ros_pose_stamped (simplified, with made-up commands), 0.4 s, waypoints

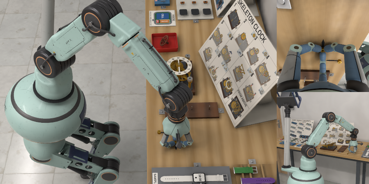R 402 -312 1, 0 1 -100, -88 48 0, 9, tips 0 -13 133, 11 6 133, -11 6 133. Base. Camera 302 -1231 1315, -2 66 -75, 100 -2 -4
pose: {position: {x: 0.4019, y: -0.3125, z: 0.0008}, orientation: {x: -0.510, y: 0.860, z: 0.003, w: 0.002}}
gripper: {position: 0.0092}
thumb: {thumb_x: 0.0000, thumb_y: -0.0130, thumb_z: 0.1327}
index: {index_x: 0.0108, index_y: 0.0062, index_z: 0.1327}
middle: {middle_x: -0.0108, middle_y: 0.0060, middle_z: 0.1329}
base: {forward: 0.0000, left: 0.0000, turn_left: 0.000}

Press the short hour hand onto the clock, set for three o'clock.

pose: {position: {x: 0.4019, y: -0.3125, z: 0.0012}, orientation: {x: -0.510, y: 0.860, z: 0.003, w: 0.002}}
gripper: {position: 0.0000}
thumb: {thumb_x: 0.0000, thumb_y: -0.0007, thumb_z: 0.1236}
index: {index_x: -0.0048, index_y: -0.0030, index_z: 0.1186}
middle: {middle_x: 0.0049, middle_y: -0.0033, middle_z: 0.1185}
base: {forward: 0.0001, left: 0.0001, turn_left: 0.000}
